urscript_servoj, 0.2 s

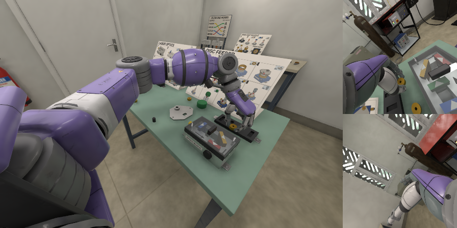R joints 51 118 31 134 -120 75 -6, 454 -298 496, 96 27 5, 28 -95 -11, 96, tips 15 -12 123, 21 106 124, 4 106 125, -13 107 122. L joints 125 47 -90 82 122 -70 -57, 560 159 69, 0 0 -100, -6 100 0, 18, tips 16 -29 124, 24 -61 125, 6 -62 125, -10 -43 55. Torso joints 331. Base. Head 49 37. Camera 169 66 375, 52 60 -61, 76 -65 0
servoj([0.8875, 2.0539, 0.5363, 2.3345, -2.1004, 1.3010, -0.0978]) # right
rq_move(0) # right
set_thumb([0.015, -0.012, 0.123]) # right
set_index([0.021, 0.106, 0.124]) # right
set_middle([0.004, 0.106, 0.125]) # right
set_ring([-0.013, 0.107, 0.122]) # right
servoj([2.1834, 0.8288, -1.5715, 1.4314, 2.1225, -1.2160, -1.0020]) # left
rq_move(208) # left
set_thumb([0.016, -0.029, 0.124]) # left
set_index([0.024, -0.061, 0.125]) # left
set_middle([0.006, -0.062, 0.125]) # left
set_ring([-0.010, -0.043, 0.055]) # left
set_torso([0.331])
set_base([0.000, 0.000, 0.0000])
set_head([0.8634, 0.6536])

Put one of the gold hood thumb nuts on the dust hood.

servoj([0.8856, 2.0516, 0.5337, 2.3394, -2.1053, 1.3021, -0.0936]) # right
servoj([2.1363, 0.8292, -1.6077, 1.4327, 2.1136, -1.1512, -1.0404]) # left
rq_move(247) # left
set_thumb([0.017, -0.043, 0.120]) # left
set_index([0.023, -0.054, 0.123]) # left
set_middle([0.006, -0.056, 0.122]) # left
set_ring([-0.010, -0.043, 0.056]) # left
set_torso([0.333])
set_base([0.000, 0.000, -0.0001])
